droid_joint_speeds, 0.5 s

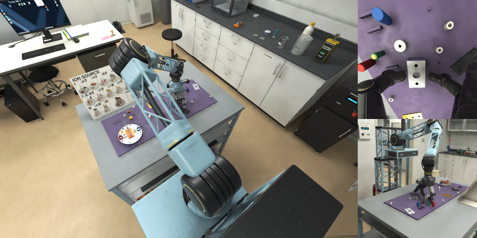R joints -3 68 -47 88 59 52 135, 719 -338 28, -1 0 -100, -94 35 1, 48, tips 0 -37 158, 30 123 159, 0 34 160, -30 125 157. Torso joints 629. Base. Camera 0 159 913, 49 -36 -80, -59 -81 0

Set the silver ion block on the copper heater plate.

[0.01, 0.01, 0.01, 0.00, 0.01, -0.01, 0.00, 0.71, 0.000, 0.006, 0.000, 0.000, 0.000, 0.000, 0.000, -0.008, 0.000, 0.000, 0.000, 0.000, 0.000, 0.000, 0.000, 0.000]
